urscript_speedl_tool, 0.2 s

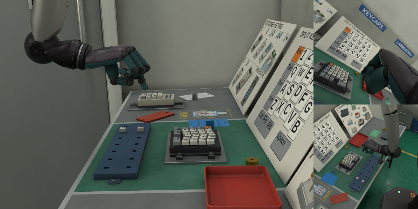R -38 173 876, 59 80 -4, 80 -59 -5, 0, tips 21 44 80, 18 46 124, 6 43 75, -10 40 66, -22 38 60. Base. Camera 341, -1 24 97, 100 5 0

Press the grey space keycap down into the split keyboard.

speedl(in_tool([0.000, -0.001, -0.003, -0.01, 0.01, 0.00]), a=5)
rq_move(255)
set_thumb([0.000, 0.000, 0.000])
set_index([0.000, 0.000, 0.000])
set_middle([0.000, 0.000, 0.000])
set_ring([0.000, 0.000, 0.000])
set_little([0.000, 0.000, 0.000])
set_base([0.000, 0.000, 0.00])
